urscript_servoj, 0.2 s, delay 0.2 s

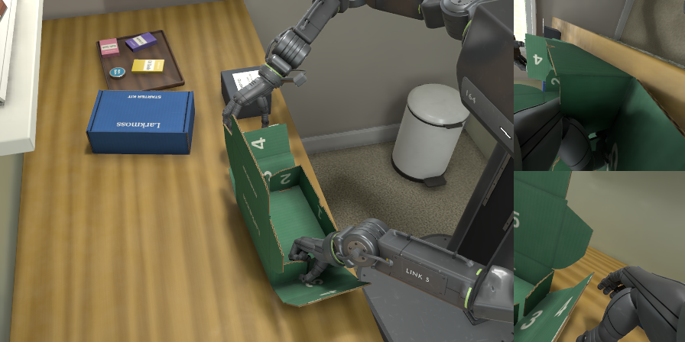R joints 62 69 -73 112 49 -39 65, 559 -247 106, 19 35 -92, 98 -5 18, 69, tips 12 -2 104, 18 80 106, 4 80 105, -10 80 102, -24 81 89. L joints 69 41 -92 97 58 -37 -38, 569 95 7, 58 14 -80, -1 99 17, 0, tips 11 -27 92, 17 -38 87, 5 -38 53, -9 -37 47, -18 -35 43. Torso joints 706. Base. Camera 857 609 958, -24 -63 -74, -94 34 1
servoj([1.0791, 1.2041, -1.2738, 1.9464, 0.8467, -0.6841, 1.1307]) # right
rq_move(35) # right
set_thumb([0.012, -0.002, 0.104]) # right
set_index([0.018, 0.080, 0.106]) # right
set_middle([0.004, 0.080, 0.105]) # right
set_ring([-0.010, 0.080, 0.102]) # right
set_little([-0.024, 0.081, 0.089]) # right
servoj([1.2094, 0.7176, -1.5980, 1.6960, 1.0137, -0.6377, -0.6569]) # left
rq_move(255) # left
set_thumb([0.011, -0.027, 0.092]) # left
set_index([0.017, -0.038, 0.087]) # left
set_middle([0.005, -0.038, 0.053]) # left
set_ring([-0.009, -0.037, 0.047]) # left
set_little([-0.018, -0.035, 0.043]) # left
set_torso([0.706])
set_base([0.000, 0.000, 0.0000])

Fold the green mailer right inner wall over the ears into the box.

servoj([0.8893, 1.0962, -1.2260, 1.9605, 0.4935, -0.6669, 1.4268]) # right
rq_move(37) # right
set_index([0.018, 0.080, 0.105]) # right
set_ring([-0.010, 0.081, 0.102]) # right
set_little([-0.023, 0.082, 0.090]) # right
servoj([1.1955, 0.7187, -1.5985, 1.6956, 0.9774, -0.6224, -0.6472]) # left
set_thumb([0.014, -0.049, 0.079]) # left
set_index([0.020, -0.025, 0.076]) # left
set_little([-0.018, -0.035, 0.042]) # left
set_base([0.000, 0.000, 0.0003])
